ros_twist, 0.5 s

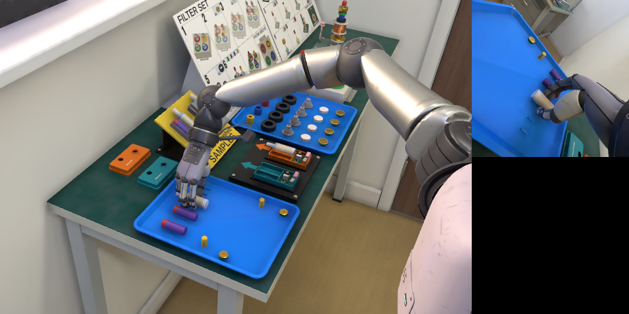R 499 -275 20, 0 0 -100, 18 98 0, 27, tips 12 20 104, 20 59 105, 6 59 105, -8 34 55. Base. Camera 259 443 697, 17 -78 -60, -96 -26 6

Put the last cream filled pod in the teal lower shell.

twist: {linear: {x: 0.000, y: 0.000, z: 0.000}, angular: {x: 0.00, y: 0.00, z: 0.00}}
gripper: {position: 0.002}
thumb: {thumb_x: 0.000, thumb_y: 0.005, thumb_z: 0.000}
index: {index_x: 0.000, index_y: -0.011, index_z: 0.000}
middle: {middle_x: 0.000, middle_y: -0.018, middle_z: 0.000}
ring: {ring_x: 0.000, ring_y: 0.000, ring_z: 0.000}
cmd_vel: {linear: {x: 0.000, y: 0.000}, angular: {z: 0.000}}
